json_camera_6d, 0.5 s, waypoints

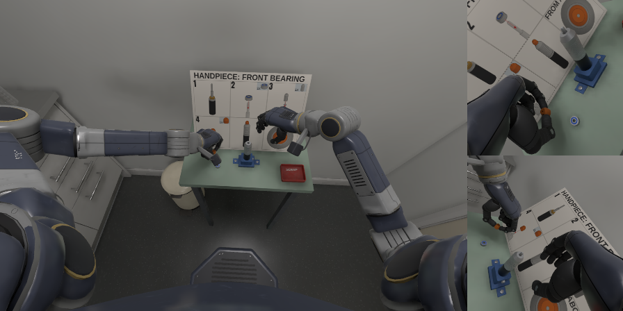R 109 -67 636, -16 36 92, -70 -70 15, 38, tips 15 20 124, 21 73 126, 4 74 125, -12 74 122, -27 76 109. L -75 -11 734, 0 48 88, -52 75 -41, 3, tips 18 -34 106, 20 -58 108, 6 -45 63, -10 -43 56, -22 -42 51. Base. Head 3 58. Camera 693, 0 -52 -85
{"right": {"position": [0.109, -0.067, 0.636], "rotation": [-0.699, 0.616, -0.364, -0.696, -0.702, 0.148], "gripper": 0.038, "thumb": [0.015, 0.020, 0.124], "index": [0.021, 0.073, 0.126], "middle": [0.004, 0.074, 0.125], "ring": [-0.012, 0.074, 0.122], "little": [-0.027, 0.076, 0.109]}, "left": {"position": [-0.075, -0.011, 0.734], "rotation": [0.852, 0.461, -0.248, -0.523, 0.749, -0.407], "gripper": 0.003, "thumb": [0.018, -0.034, 0.106], "index": [0.020, -0.058, 0.108], "middle": [0.006, -0.045, 0.063], "ring": [-0.010, -0.043, 0.056], "little": [-0.022, -0.042, 0.051]}, "base": [0.000, 0.000, 0.000], "head": [0.048, 1.018]}

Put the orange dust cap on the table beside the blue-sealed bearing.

{"right": {"position": [0.049, -0.062, 0.651], "rotation": [-0.685, 0.621, -0.380, -0.728, -0.585, 0.357], "gripper": 0.038, "thumb": [0.015, 0.020, 0.124], "index": [0.021, 0.073, 0.126], "middle": [0.004, 0.074, 0.125], "ring": [-0.012, 0.075, 0.122], "little": [-0.027, 0.077, 0.110]}, "left": {"position": [-0.132, 0.022, 0.786], "rotation": [0.839, 0.483, -0.250, -0.544, 0.747, -0.383], "gripper": 0.000, "thumb": [0.019, -0.041, 0.103], "index": [0.020, -0.048, 0.103], "middle": [0.006, -0.045, 0.063], "ring": [-0.011, -0.043, 0.056], "little": [-0.022, -0.042, 0.051]}, "base": [0.000, 0.000, 0.000], "head": [0.048, 1.018]}
